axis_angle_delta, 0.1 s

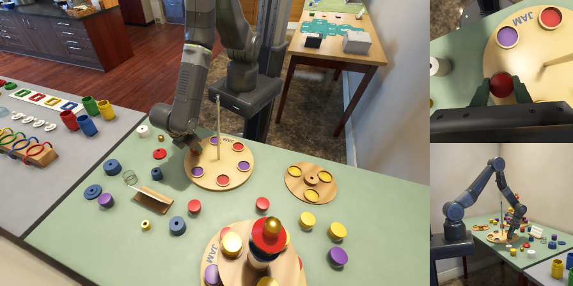R 455 72 53, -42 0 -91, -1 100 0, 40. Base. Camera 799 498 626, -51 -48 -72, -66 75 -3

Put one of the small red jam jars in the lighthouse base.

position: 0.0 0.0 -0.1; gripper: 5.1
